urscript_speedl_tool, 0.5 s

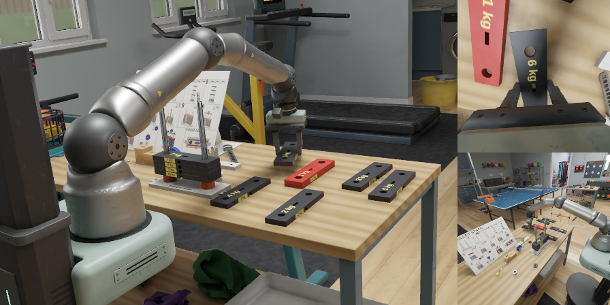R 138 468 1548, 2 100 7, -96 0 27, 55. Base. Camera 1294, -3 28 96, 100 9 0

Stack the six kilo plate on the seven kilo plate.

speedl(in_tool([0.006, 0.019, -0.110, 0.01, 0.00, 0.17]), a=5)
rq_move(152)
set_base([0.000, 0.000, 0.000])
